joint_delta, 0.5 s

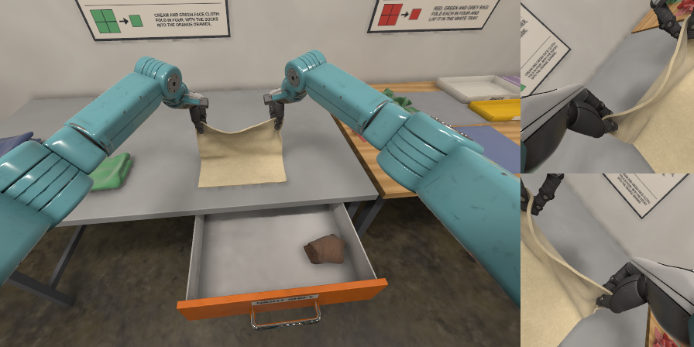R joints 87 9 -65 41 53 -60 19, 728 -116 969, 2 0 -100, 98 21 2, 0, tips 16 38 125, 22 49 125, 7 48 124. L joints 84 8 -58 42 47 -62 18, 727 111 969, 3 -1 -100, -98 20 -3, 0, tips 17 -41 125, 22 -51 126, 4 -48 125. Torso joints 292. Base. Head -6 46. Camera 155 -8 1348, 69 -7 -72, -10 -99 0

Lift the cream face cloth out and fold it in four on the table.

R444560469616427590599500t504540478i496473485m498490494 L434549489602430580571500t505460477i495529483m502512493 B500500500 E500500
